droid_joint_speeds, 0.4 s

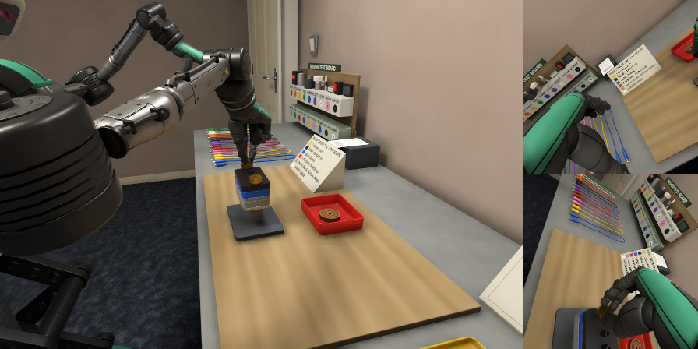R joints 105 23 -81 86 90 -63 0, 563 63 954, 1 -1 -100, 46 89 0, 6, tips 15 38 124, 24 58 126, 6 59 125, -10 40 66, -22 39 59. L joints 97 78 -50 116 82 -92 35, 487 325 1067, 0 0 -100, -100 0 0, 96, tips 15 12 123, 21 -106 124, 4 -106 125, -12 -107 122, -28 -104 102. Torso joints 167. Camera 472 -537 1165, 19 90 -39, 98 -22 -3

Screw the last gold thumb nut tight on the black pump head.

[0.37, -0.26, -0.40, 0.25, -0.88, -0.58, 2.61, 0.91, 0.000, -0.003, 0.000, 0.000, 0.000, 0.000, 0.000, 0.000, 0.000, 0.000, 0.000, 0.000, 0.000, 0.000, 0.000, -0.01, 0.00, 0.00, 0.01, 0.00, 0.01, 0.00, 0.00, 0.000, 0.000, 0.000, 0.000, 0.000, 0.000, 0.000, 0.000, 0.000, 0.000, 0.000, 0.000, 0.000, 0.000, 0.000, 0.002]
